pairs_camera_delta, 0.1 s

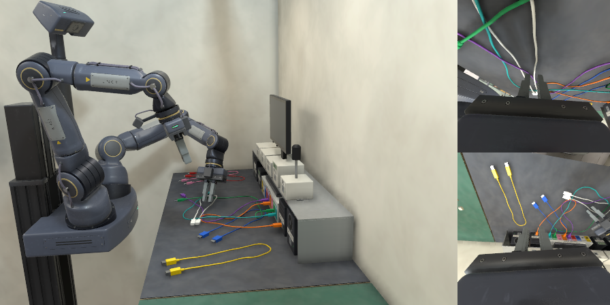R -122 16 1086, 33 90 29, -28 -20 94, 20. L -81 178 1444, -16 95 -26, 93 5 -37, 14. Base. Camera 521, -4 -98 -22

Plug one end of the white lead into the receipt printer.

R: position x=+0 y=+0 z=+0 | L: position x=-1 y=+14 z=+3 | base forward=+0 left=+0 turn_left=+0.0
